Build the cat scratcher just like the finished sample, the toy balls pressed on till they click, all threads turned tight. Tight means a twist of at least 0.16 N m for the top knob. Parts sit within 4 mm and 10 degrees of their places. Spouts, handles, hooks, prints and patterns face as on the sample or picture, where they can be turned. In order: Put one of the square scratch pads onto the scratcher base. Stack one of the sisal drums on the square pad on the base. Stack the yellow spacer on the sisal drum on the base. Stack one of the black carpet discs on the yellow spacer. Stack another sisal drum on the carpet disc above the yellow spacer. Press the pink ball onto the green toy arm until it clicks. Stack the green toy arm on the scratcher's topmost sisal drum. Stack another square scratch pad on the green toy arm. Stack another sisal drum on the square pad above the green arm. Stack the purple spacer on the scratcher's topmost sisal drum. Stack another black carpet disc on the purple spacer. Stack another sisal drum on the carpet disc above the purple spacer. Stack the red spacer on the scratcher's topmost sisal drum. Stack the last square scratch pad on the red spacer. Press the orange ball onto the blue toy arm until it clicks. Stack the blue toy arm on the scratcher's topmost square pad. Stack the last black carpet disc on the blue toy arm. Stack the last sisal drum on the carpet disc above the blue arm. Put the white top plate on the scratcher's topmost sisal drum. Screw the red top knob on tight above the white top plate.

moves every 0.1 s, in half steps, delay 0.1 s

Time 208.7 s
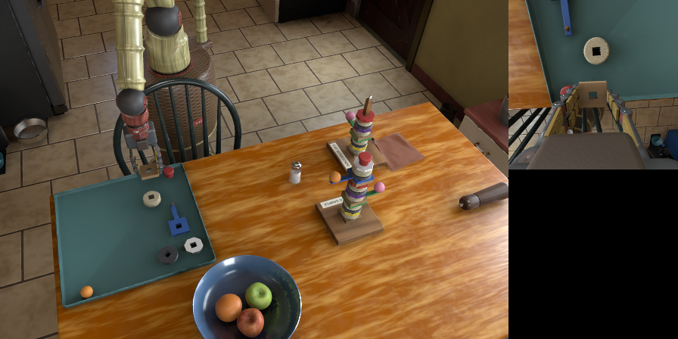C547 R419761497500600499405500470055e421611566

R563418511
R581434514
R593448516
R597456518
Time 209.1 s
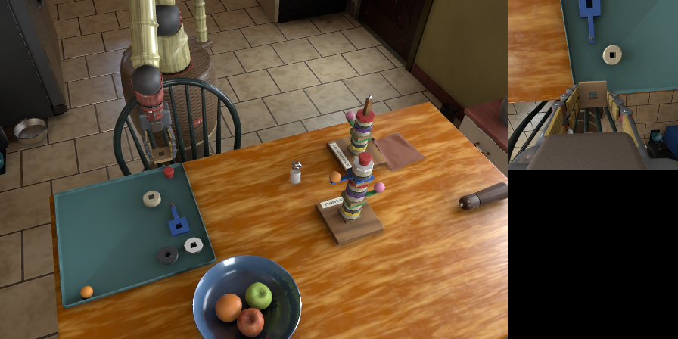C547 R433747500499600499405499470055e425605574

R599462519
R600462517
R601462516
R600462517500498497500
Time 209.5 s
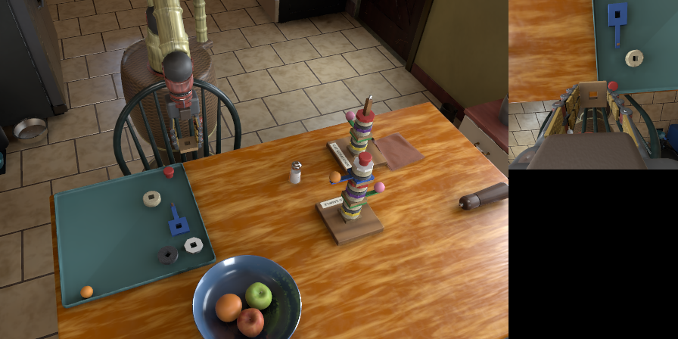C547 R455739503499600500405499470055e432602580

R600462517
R600462517
R600462517501500499500
R601464516
